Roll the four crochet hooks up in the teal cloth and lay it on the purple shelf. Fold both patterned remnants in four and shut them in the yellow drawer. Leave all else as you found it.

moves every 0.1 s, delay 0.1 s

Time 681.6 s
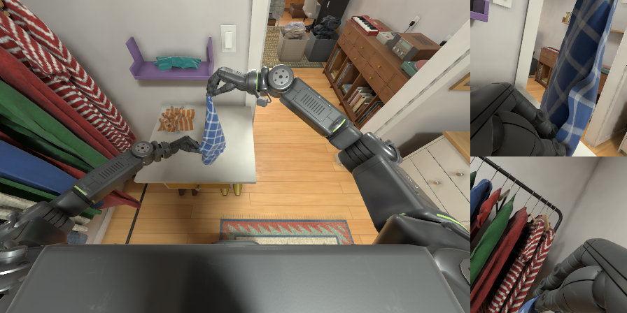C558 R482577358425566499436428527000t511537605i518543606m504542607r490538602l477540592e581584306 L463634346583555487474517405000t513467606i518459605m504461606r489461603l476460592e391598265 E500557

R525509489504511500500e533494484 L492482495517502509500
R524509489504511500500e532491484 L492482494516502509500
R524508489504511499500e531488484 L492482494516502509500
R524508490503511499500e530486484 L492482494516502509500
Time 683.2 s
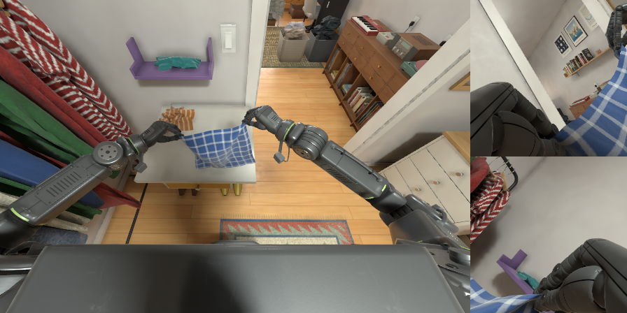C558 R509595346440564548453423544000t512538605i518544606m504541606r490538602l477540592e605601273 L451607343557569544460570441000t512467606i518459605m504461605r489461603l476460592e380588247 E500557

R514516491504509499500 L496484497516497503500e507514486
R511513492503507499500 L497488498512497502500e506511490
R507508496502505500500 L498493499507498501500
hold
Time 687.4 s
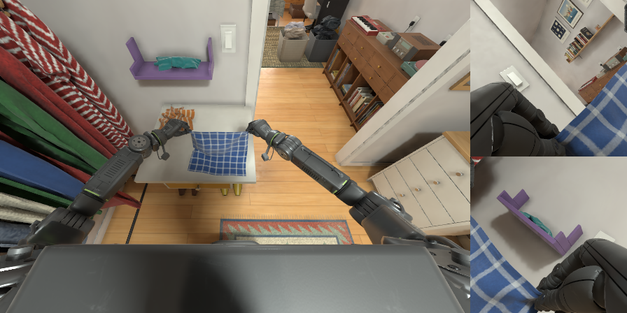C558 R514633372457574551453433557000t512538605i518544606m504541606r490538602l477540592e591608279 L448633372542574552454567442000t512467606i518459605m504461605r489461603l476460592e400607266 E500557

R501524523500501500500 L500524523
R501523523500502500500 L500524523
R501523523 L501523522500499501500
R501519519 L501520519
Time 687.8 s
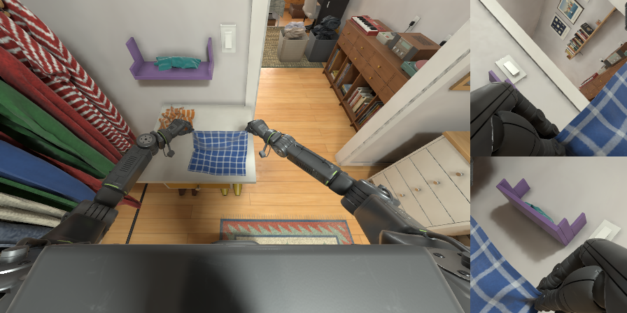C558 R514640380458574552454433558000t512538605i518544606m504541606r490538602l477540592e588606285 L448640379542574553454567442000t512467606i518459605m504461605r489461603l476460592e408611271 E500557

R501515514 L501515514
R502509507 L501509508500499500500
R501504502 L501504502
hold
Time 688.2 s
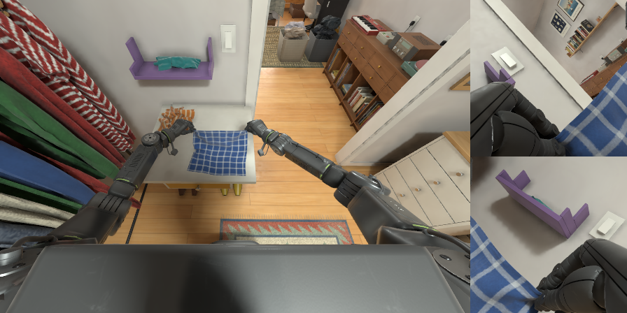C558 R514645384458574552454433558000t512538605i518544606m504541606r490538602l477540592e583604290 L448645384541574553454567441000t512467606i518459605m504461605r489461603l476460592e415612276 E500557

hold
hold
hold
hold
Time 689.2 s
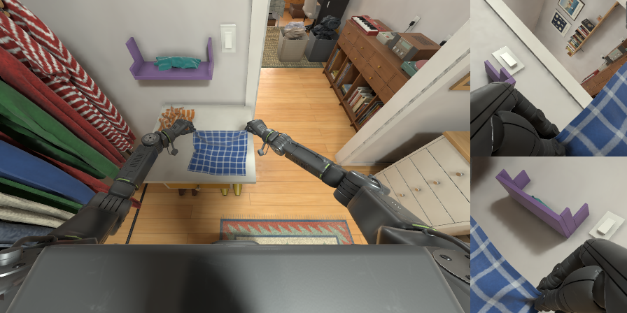C558 R514645384458574552454433558000t512538605i518544606m504541606r490538602l477540592e583604290 L448645384541574553455567441000t512467606i518459605m504461605r489461603l476460592e415612277 E500557

R498506480499500499500 L498506482499500501500
R498508473 L498508476e484501482
R497509469499500499500 L498509473498500501500e483501479
R497510469499500499500 L497509473e484501479
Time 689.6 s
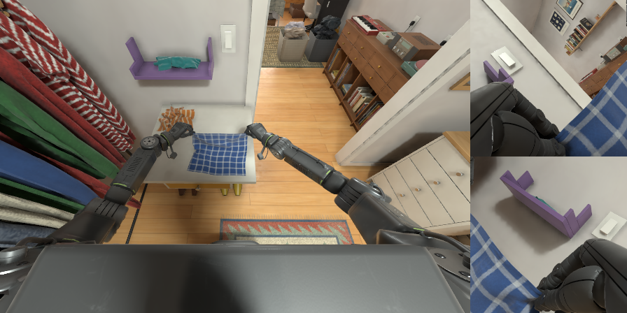C558 R514647379459575552453434559000t512538605i518544606m504541606r490538602l477540592e584608285 L447646379540575552454566440000t512467606i518459605m504461605r489461603l476460592e412613272 E500557

R497511471499500499500 L497511475498500501500e489501481
R498512473499500499500 L498512478e492502483
R498513475499500499500 L498514480499500501500e494502485
R498514476499500499500 L498514481499500501500e495503486
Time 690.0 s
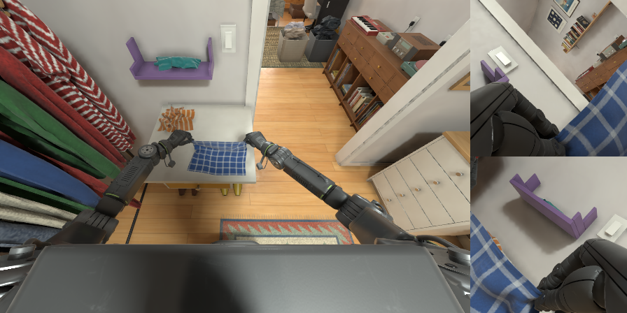C558 R513650369460577550452436560000t512538605i518544606m504541606r490538602l477540592e585614276 L446650371539577551454564439000t512467606i518459605m504461605r489461603l476460592e408614265 E500557

R497515477 L498514481499500501500e496502486
R498515478499500499500 L498514481499501501500e497502487
R498515478499500499500 L498514481499501501500e498502487
R498515478498500499500 L498514482499500501500
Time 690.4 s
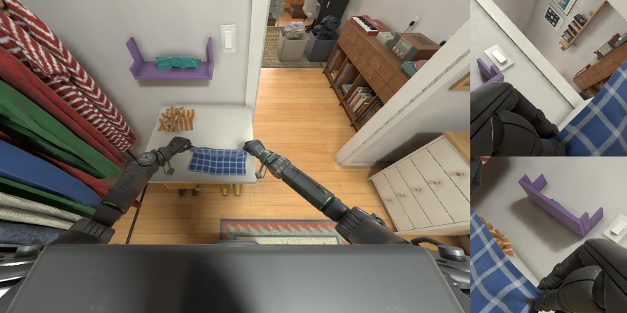C558 R512655361461578550452437561000t512538605i518544606m504541606r490538602l477540592e584618269 L446655364538578550453563438000t512467606i518459605m504461605r489461603l476460592e407615259 E500557

R498515480 L498514484499500501500
R498514482 L499514485498500501500
R498514483499500499500 L499513487
R499514484498500499500 L499513488499500502500
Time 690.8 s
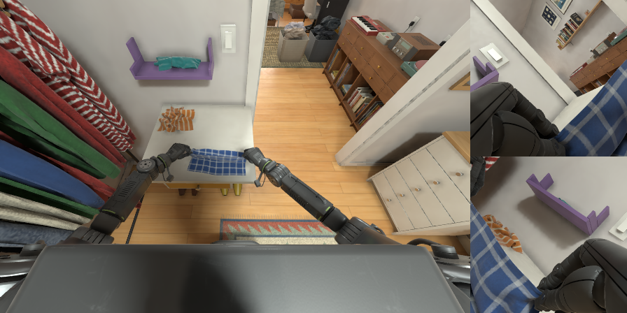C558 R511660354462579548451439562000t512538605i518544606m504541606r490538602l477540592e583621262 L445660358538579548452561437000t512467606i518459605m504461605r489461603l476460592e407617254 E500557

R499514485498500499500 L499513488499500502500
R499513485498500499500 L499513488
R499511488 L499511490499500501500
R500509490 L499509492499500501500
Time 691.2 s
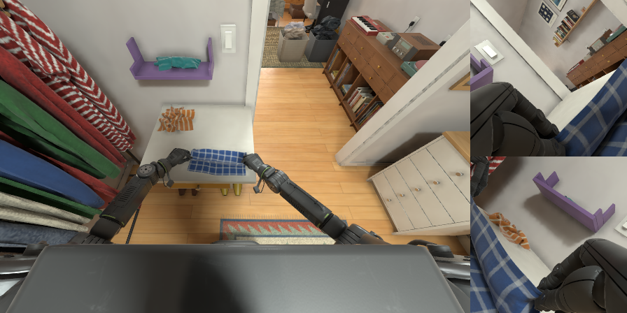C558 R510664349463580547450440563000t512538605i518545606m504541606r490538602l477540592e582622259 L444664355536580547451560436000t512467606i518459605m504461605r489461603l476460592e408617252 E500557

R500506494 L500506495
hold
hold
R501501499
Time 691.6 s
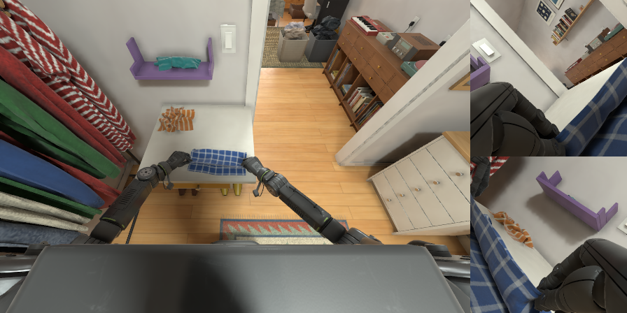C558 R510667347463581546450441563000t512538605i518545606m504541606r490538602l477540592e582623257 L444666353536581547451559436000t512467606i518459605m504461605r489461603l476460592e408618251 E500557

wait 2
R501503497502500501500 L500502497502500498500
R502505495504501503500 L500505496504500497500
R502508493507501505500 L499509493507499494500
R502510491510501507500 L498511492510499493500
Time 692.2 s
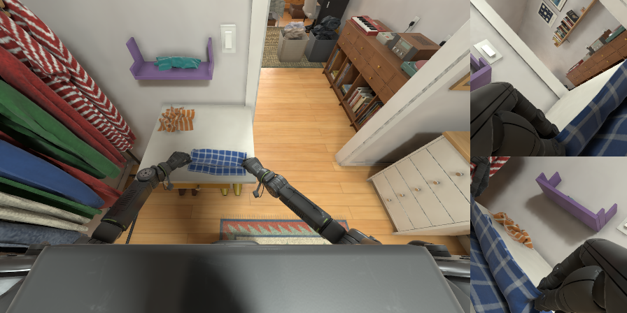C558 R510667346462579548451439562000t512538605i518545606m504541606r490538602l477540592e581623256 L444667352537579548452561437000t512467606i518459605m504461605r489461603l476460592e410619250 E500557

R502512491511501509500 L498514491511498492500
R502514491512501509500 L499514491512498492500
R502515492512502509500 L499515492512498492500
R501515493511502508500 L499515494511499492500
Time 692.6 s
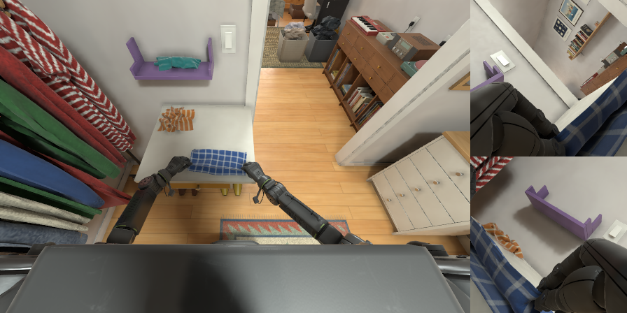C558 R510671344455567559459426554000t512538605i518544606m504541606r490538602l477540592e578625253 L443671350544568559460574446000t512467606i518459605m504461605r489461603l476460592e422625249 E500557

R501513494509502507500 L499514495509499493500
R501510496507501505500 L500511496507499494500
R501506497
R501503498502500501500
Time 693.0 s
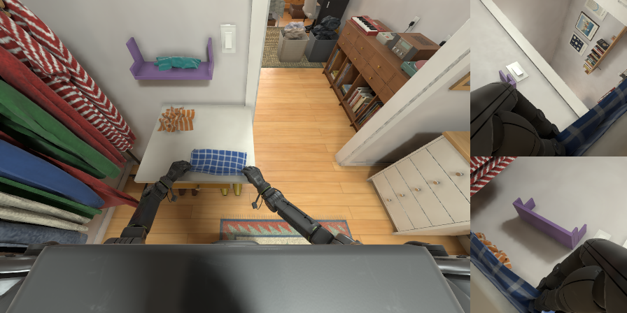C558 R510675342451557566466418546000t512538605i518544606m504541606r490538602l477540592e573626254 L443674349548557567467582454000t512467606i518459605m504461605r489461603l476460592e428626254 E500557

hold
hold
hold
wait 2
R501501500
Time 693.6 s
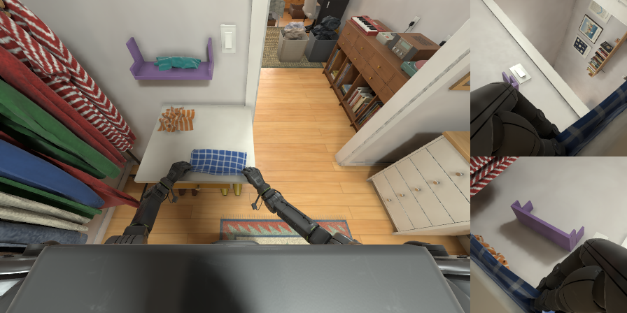C558 R510675342451556567466417545000t512538605i518544606m504541606r490538602l477540592e573626254 L443675349548556567468583454000t512467606i518459605m504461605r489461603l476460592e428626254 E500557

hold
hold
R500501500
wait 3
Rt502513495i499490496m499496498r500502500l500502500 Lt501485495i499507497m500502499r500499500l500499500
R500500500t501502498i499499499m499504499r499507500l498507501 L501500500t501495498i499499500m499495500r500493500l499493501
R500498501t501490500i499509500m499512501r499515500l499514501 L501499501t500506499i499491500m499488501r499487500l499483501
R500497501t500486499i499512499m500512500r499516500l500517501 L502497501t500510499i500486500m500485500r500486501l500485500
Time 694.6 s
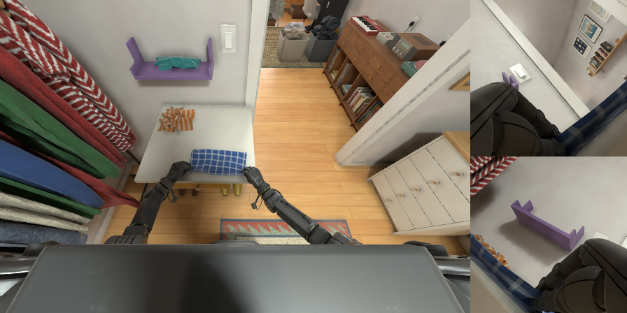C558 R510675342451556567466417545000t512537605i519545606m503541606r489540602l476542592e573626254 L443675349548556567468583454000t512467606i518459605m504460605r489460602l476458592e428626254 E500557

R500497502t500484500i499511499m500512500r501511500l501511500 L502497501t501511499i499485500m500486500r501492499l501490499
R499497501t500491499i500505499m500506499l501505499 L502497501i500491500m500493500r501494499l501495499
R499497501t500497500i500501500r501502500l501501499 L502498501t500503500
R499498501r500501500 L501498501
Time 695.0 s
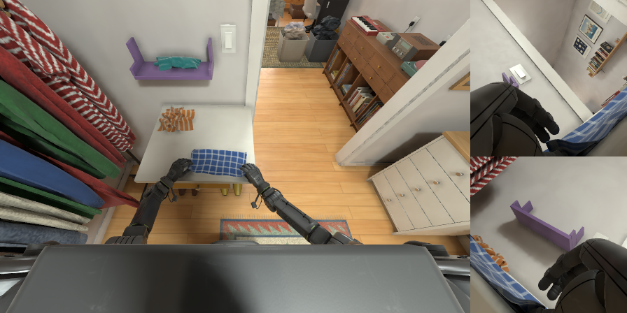C558 R510673343451556566466417545020t512523604i518556605m503555605r490555602l476557592e573626255 L444673349548556567467583454020t513477604i517444606m503444605r490447602l476443592e427626254 E500557

L501499500t500499500i500501500
Lt500499500
hold
hold
R503501497t500494500i500506500m500506500r500506500l500506500 L499501498t500505500i500495500m500495500r500495500l500495500
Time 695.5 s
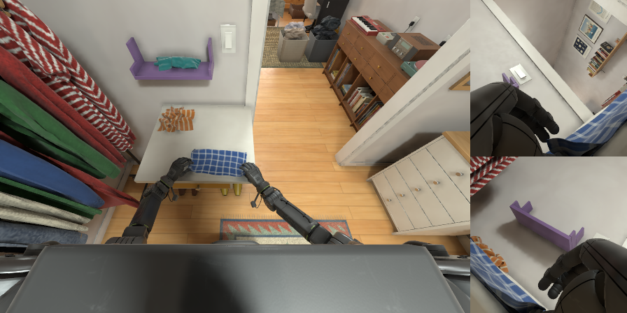C558 R509673343451556567466417545020t512523604i518556605m503556605r490556602l477557592e573626255 L444673350548556567468583454020t513477605i518445605m503444606r490444602l476442592e427626253 E500557

R504501494t500490500i500510500m500510500r500510500l500510500 L498501496
R507501490l500509500 L496501493
R509501488 L494500490
R510501486t500494500 L493500489
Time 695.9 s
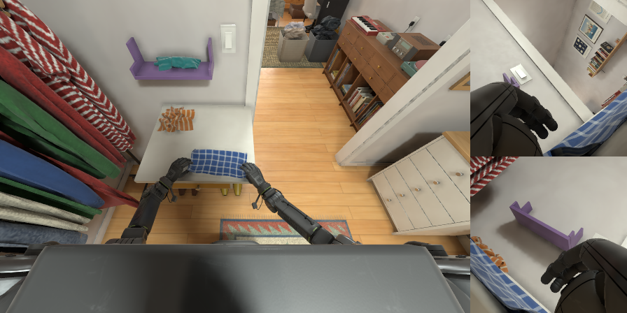C558 R511673341451556567466417545035t513517604i518565605m503565605r490565602l477567592e574626253 L443673348548556567468583454029t513481605i518440605m503439606r490439602l476437592e427626252 E500557

R510501486t500494500 L493500489
R510499487499499499500t500493500 L493501489
R509497488496497497500 L493501489
R509492490492495494500t500494501 L493499486499499501500e490499481
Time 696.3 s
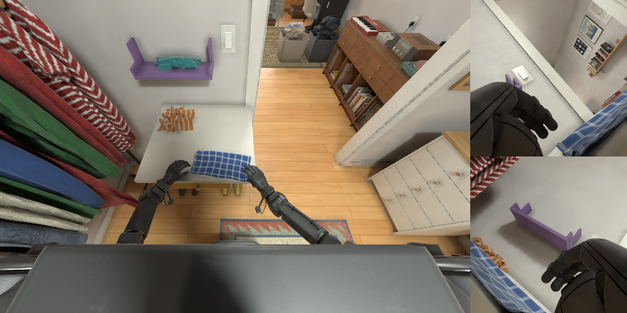C558 R514672337451558565465419546039t513514604i518566605m503566605r490566602l477567592e580625248 L440672344548556567468583454030t513482605i518440605m503439606r490439602l476437592e425626248 E500557

R507487492490493491500t500495501 L492497482497498503500
R507484493488492489500t500500501 L490493477494497505500
R506483494487491489500t500503500 L489490472491495506500
R506483494487491489500 L488488469489494507500
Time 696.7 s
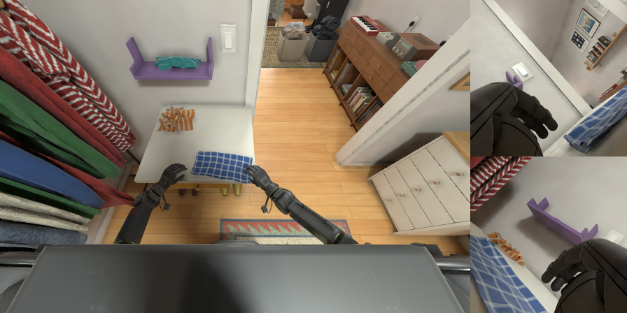C558 R517667334454572552451431553043t513511605i518566605m503566605r490566602l477567592e591620249 L436670337543563565465578448030t513482605i518440605m503439606r490439602l476437592e421625236 E500557

R506484495488491489500 L489488469489494507500
R505486495489492490500 L491490474491495506500
R504490496491494492500 L494492480494497504500
R503494497 L497496488497498502500
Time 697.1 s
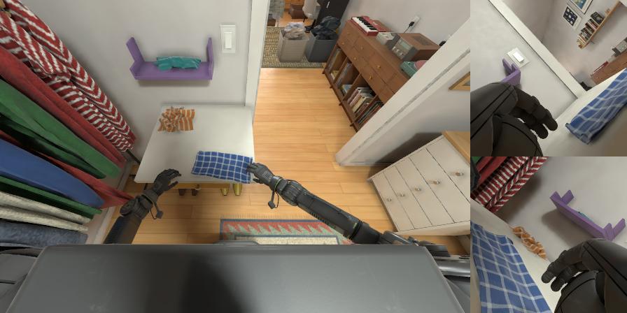C558 R518663332459583539439444556041t513512605i518566605m503566605r490566602l477568592e599614254 L433667328535573559464569437030t513482605i518440605m503439606r490439602l476437592e415621225 E500557

hold
hold
hold
hold
hold
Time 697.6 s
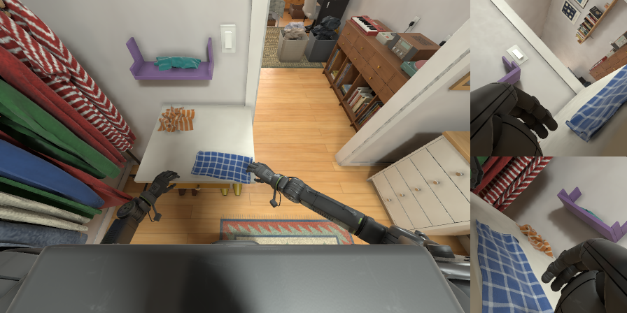C558 R519661332460585535437447556041t513512605i518566605m503566605r490566602l477568592e602610257 L432666326533574559464567436030t513482605i518440605m503439606r490439602l476437592e414619221 E500557

hold
L500501499
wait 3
Le491498499
Re504503500 Le489500498
Re505506500 L500500499e488503496
R501500500e506509500 Le488506495
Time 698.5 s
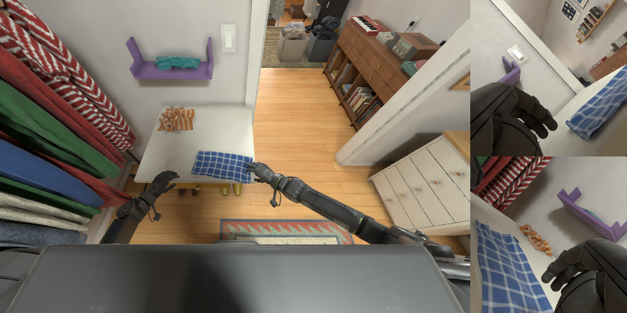C558 R519661332460585535437447556041t513512605i518566605m503566605r490566602l477568592e602610257 L432666326533574559464567436030t513482605i518440605m503439606r490439602l476437592e412618221 E500557

Re507512499 Le486508495
Re508514499 L500500500500500500500e485509495
Re508515500 Le483510495
R500500499e508516500 Le482510495
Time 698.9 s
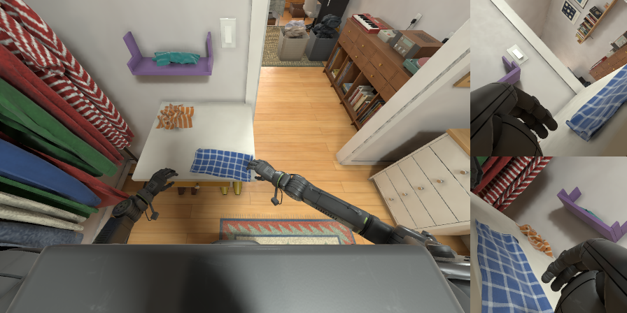C558 R519655332461585535437447556041t513512605i518566605m503566605r490566602l477568592e604609257 L432660326533574558464567435030t513482605i518440605m503439606r490439602l476437592e408615219 E500557

Re508517501 Le481510495
Re508518501 Le481509496
Re508517502 L501500499e481509497
Re508517502 Le481508498
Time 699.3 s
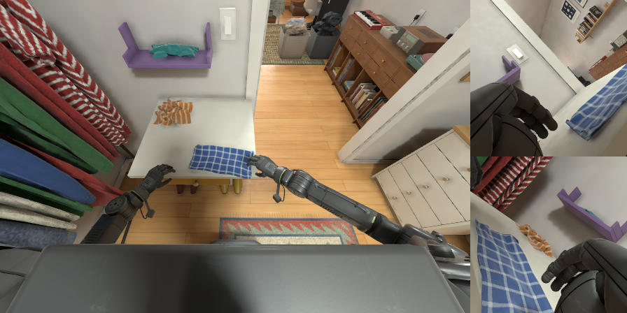C558 R519646332461585535437447556041t513512605i518566605m503566605r490566602l477568592e607606257 L432651326533574558463567435030t513482605i518440605m503439606r490439602l476437592e403610218 E500557

Re507516503 Le481507499
Re506515503 L501501499e483506500
Re505513503 Le485505500
Re504510503 Le488503501
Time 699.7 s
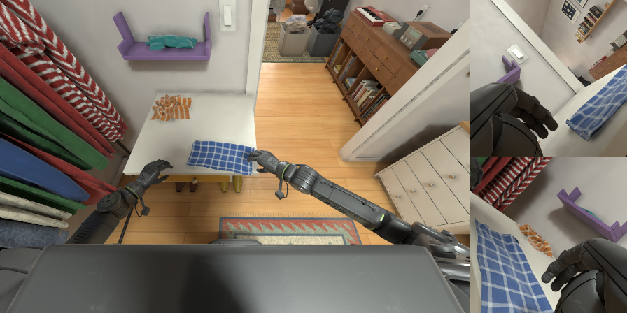C558 R519638332461585535437447556041t513512605i518566605m503566605r490566602l477568592e609604258 L432643326533574558463567435030t513482605i518440605m503439606r490439602l476437592e397605217 E500557

R501502499e503507503 L501502499e490502501
R501502499e502504502 Le493501501
hold
hold
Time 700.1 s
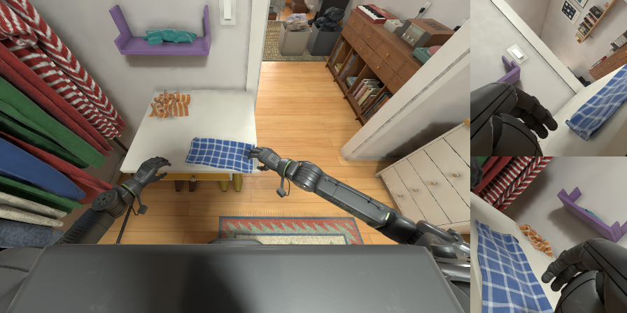C558 R519633332461585535437447556041t513512605i518566605m503566605r490566602l477568592e610602258 L432638326533574558464567435030t513482605i518440605m503439606r490439602l476437592e394602217 E500557

L500501499
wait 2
L501501499
L503502494500499500500t500506500i500494500m500495500r500494500l500495500
L506502489501497500500m500494500l500494500
L510503481501495500500
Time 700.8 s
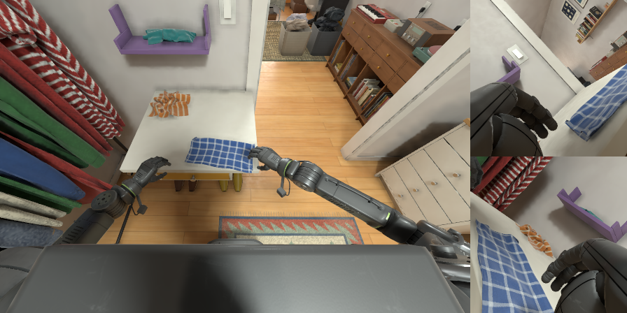C558 R519633332460585535437447556041t513512605i518566605m503566605r490566602l477568592e610602258 L432638326533574558464567435032t513483605i518438605m503438606r490438602l476436592e394602216 E500557

L513503476502493499500
L512504476502494499500
L510504481502495499500
L506503488501497500500
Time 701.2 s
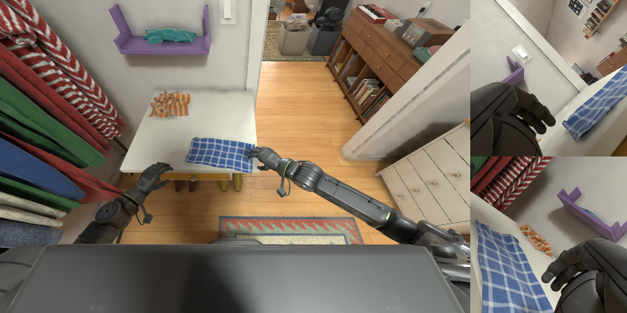C558 R519633332460585535437447556041t513512605i518566605m503566605r490566602l477568592e610602258 L436639319529573562469569434041t513488605i518434605m503433606r490433602l476431592e401604208 E500557

L503502494
hold
hold
hold
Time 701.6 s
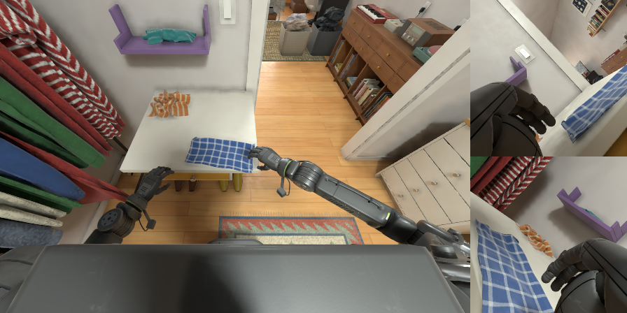C558 R519633332460585535437447556041t513512605i518566605m503566605r490566602l477568592e610602259 L437639316528572563471569434041t513488605i518434605m503433606r490433602l476431592e405605204 E500557

L499504500499499500500
L496512500497496501500
L491523501495492502500e502503501
L486534502493488503500e506506502
L482542502491484504500e508508503
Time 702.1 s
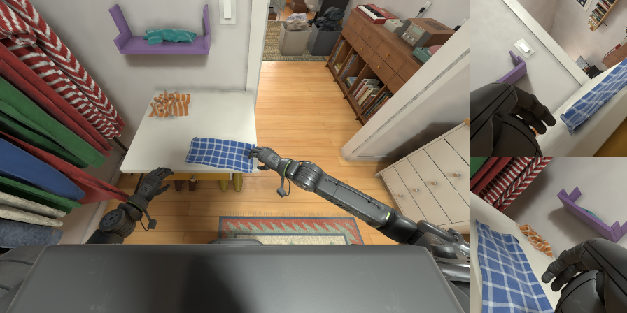C558 R519633332460585535437447556041t513512605i518566605m503566605r490566602l477568592e610602259 L436643316525574562473567431041t513488605i518434605m503433606r490433602l476431592e405605204 E500557

L480547501492481505500e508509505
L479546501496479506500e508510506
L482542500501479506500e507510508
L488536500506482505500e507509509
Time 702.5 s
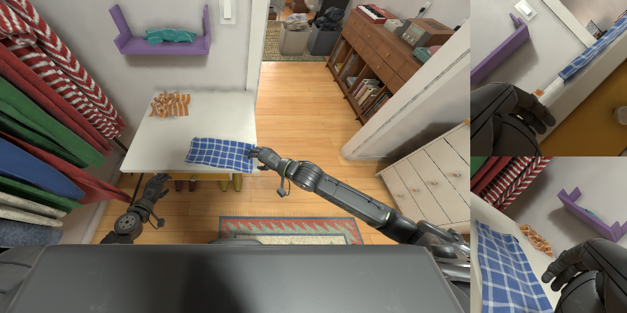C558 R519633332460585535437447556041t513512605i518566605m503566605r490566602l477568592e610602259 L429658317508581558486559420041t513488605i518434605m503433606r490433602l476431592e411610206 E500557

L498528499512487504500e512512508
L512519500516493501500e519515507
L526509499519499499500e520515506
L537503497520506497500e518513506
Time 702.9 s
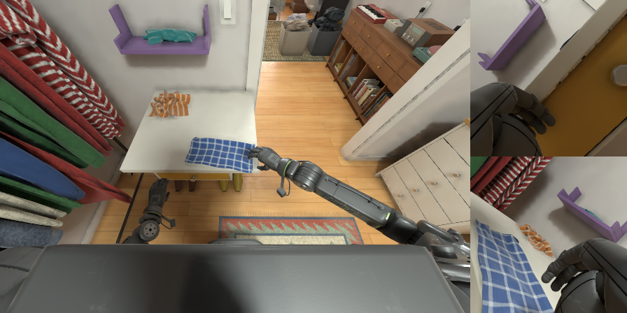C558 R519633332460585535437447556041t513512605i518566605m503566605r490566602l477568592e610602258 L426668318493574567497567426041t513488605i518434605m503433606r490433602l476431592e413614209 E500557

L542500495519511495500e515510506
L543499493516514494500e512508506
L539499492512514495500e509506505
L531500493508512496500e506504504
